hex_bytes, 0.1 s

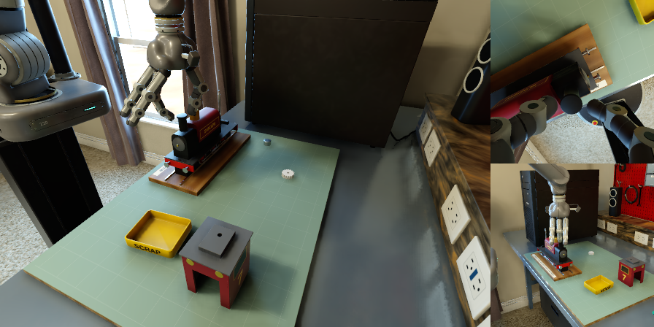R -159 248 614, 0 100 0, -80 0 -59, 35, tips 0 -30 176, 30 125 157, 0 28 178, -30 125 157. Base. Camera 456, 1 55 83, 100 -2 0

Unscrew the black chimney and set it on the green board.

8007FF8098017FDA64C54800800800800800800800800800800800800800800800
